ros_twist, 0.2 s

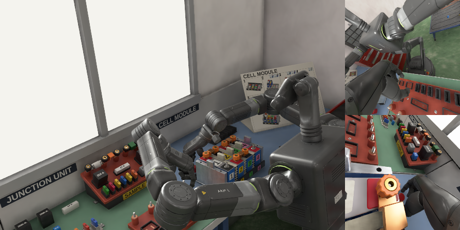R 524 81 872, 0 0 -100, 63 78 0, 22, tips 15 21 125, 15 72 125, 6 43 74, -10 40 66, -21 39 59. L 329 335 1003, 0 -1 -100, 76 65 0, 20, tips 15 -22 124, 15 -71 126, 7 -43 74, -10 -40 66, -22 -39 59. Base. Camera -412 1020 1724, 68 -61 -41, -69 -72 -8

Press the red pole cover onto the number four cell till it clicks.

right_twist: {linear: {x: 0.000, y: 0.000, z: 0.000}, angular: {x: 0.00, y: 0.00, z: 0.00}}
right_gripper: {position: 0.019}
right_thumb: {thumb_x: -0.001, thumb_y: 0.020, thumb_z: 0.000}
right_index: {index_x: 0.000, index_y: -0.010, index_z: 0.000}
right_middle: {middle_x: 0.000, middle_y: 0.000, middle_z: 0.000}
right_ring: {ring_x: 0.000, ring_y: 0.000, ring_z: 0.000}
right_little: {little_x: 0.000, little_y: 0.000, little_z: 0.000}
left_twist: {linear: {x: 0.000, y: 0.000, z: 0.000}, angular: {x: 0.00, y: 0.00, z: 0.00}}
left_gripper: {position: 0.020}
left_thumb: {thumb_x: 0.000, thumb_y: 0.000, thumb_z: 0.000}
left_index: {index_x: 0.000, index_y: 0.000, index_z: 0.000}
left_middle: {middle_x: 0.000, middle_y: 0.000, middle_z: 0.000}
left_ring: {ring_x: 0.000, ring_y: 0.000, ring_z: 0.000}
left_little: {little_x: 0.000, little_y: 0.000, little_z: 0.000}
cmd_vel: {linear: {x: 0.000, y: 0.000}, angular: {z: 0.00}}
